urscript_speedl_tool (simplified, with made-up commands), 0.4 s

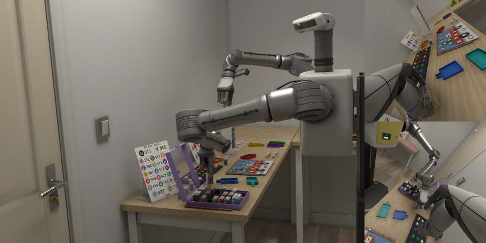R 207 263 2014, -1 100 0, -45 -1 -89, 24, tips 14 23 134, 16 79 136, 7 47 80, -11 43 71. L 95 543 1835, 0 100 0, 11 0 -99, 32, tips 13 -17 134, 16 -83 135, 7 -47 71, -11 -45 62. Base. Camera 609, -1 16 99, 100 6 0

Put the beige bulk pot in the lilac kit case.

right: speedl(in_tool([0.000, 0.000, 0.000, 0.00, 0.00, 0.00]), a=5)
right: rq_move(194)
right: set_thumb([0.000, 0.000, 0.000])
right: set_index([0.000, 0.000, 0.000])
right: set_middle([0.000, 0.000, 0.000])
right: set_ring([0.000, 0.000, 0.000])
left: speedl(in_tool([0.051, 0.070, -0.038, -0.02, -0.07, 0.20]), a=5)
left: rq_move(214)
left: set_thumb([0.000, -0.006, -0.003])
left: set_index([0.002, 0.006, -0.002])
left: set_middle([0.000, -0.003, -0.005])
left: set_ring([0.000, -0.005, -0.003])
set_base([0.000, 0.000, 0.000])
